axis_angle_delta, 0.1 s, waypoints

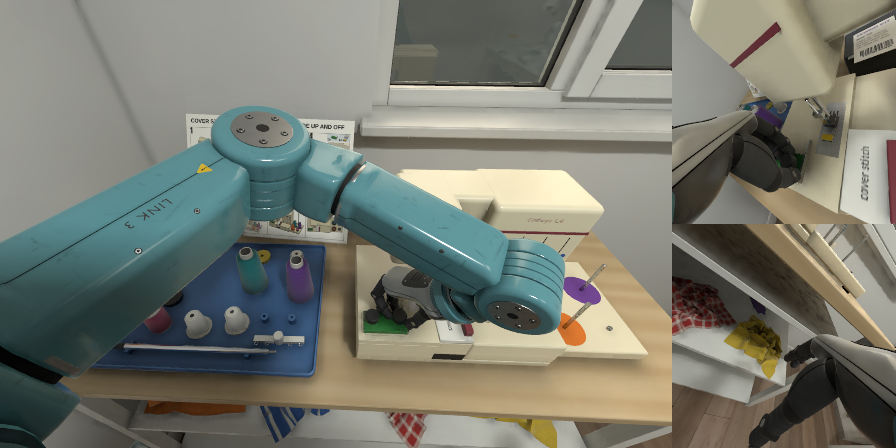R 341 -361 678, 0 0 -100, 100 0 0, 96, tips 15 -12 123, 21 106 124, 4 106 125. L 426 26 915, 0 0 -100, -34 -94 0, 18, tips 15 -31 125, 24 -63 125, 6 -64 126. Base. Head 22 42. Camera 160 31 1333, 69 28 -67, 38 -93 0

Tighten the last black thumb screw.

right position: 0.0 0.1 0.1
left position: -0.1 0.1 0.0; rotation: -0.08 0.07 -0.99 1.9; gripper: 0.3; thumb: 0.1 -0.8 -0.3; index: -0.1 0.3 -0.1; middle: 0.0 0.4 -0.2
base: -0.1 0.0 0.0
head: -0.4 0.1
